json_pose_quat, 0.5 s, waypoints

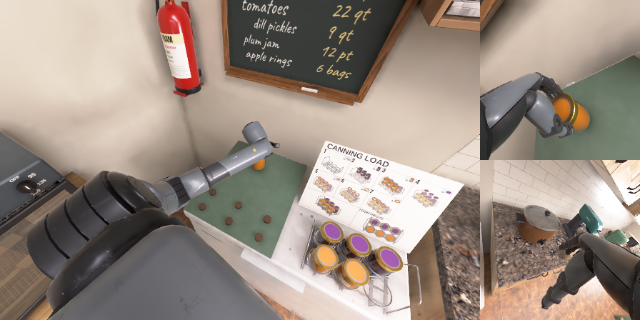R 429 -499 443, 2 -1 -100, 82 -57 2, 96, tips 17 -13 122, 29 106 123, 6 107 125, -18 107 121. L 628 368 118, -1 0 -100, -90 -43 1, 64, tips 17 -6 123, 27 -86 124, 6 -88 124, -14 -43 56. Base. Camera 110 51 741, 51 43 -75, 65 -76 0
{"right": {"position": [0.429, -0.499, 0.443], "rotation": [0.011, 0.887, 0.461, 0.005], "gripper": 0.096, "thumb": [0.017, -0.013, 0.122], "index": [0.029, 0.106, 0.123], "middle": [0.006, 0.107, 0.125], "ring": [-0.018, 0.107, 0.121]}, "left": {"position": [0.628, 0.368, 0.118], "rotation": [0.004, 0.846, -0.533, -0.003], "gripper": 0.064, "thumb": [0.017, -0.006, 0.123], "index": [0.027, -0.086, 0.124], "middle": [0.006, -0.088, 0.124], "ring": [-0.014, -0.043, 0.056]}, "base": [0.000, 0.000, 0.000]}

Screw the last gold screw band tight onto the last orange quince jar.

{"right": {"position": [0.429, -0.500, 0.443]}, "left": {"position": [0.631, 0.367, 0.120], "rotation": [-0.002, 0.990, -0.144, -0.003], "gripper": 0.050, "thumb": [0.019, -0.041, 0.118], "index": [0.026, -0.069, 0.123], "middle": [0.006, -0.071, 0.121], "ring": [-0.013, -0.043, 0.056]}}
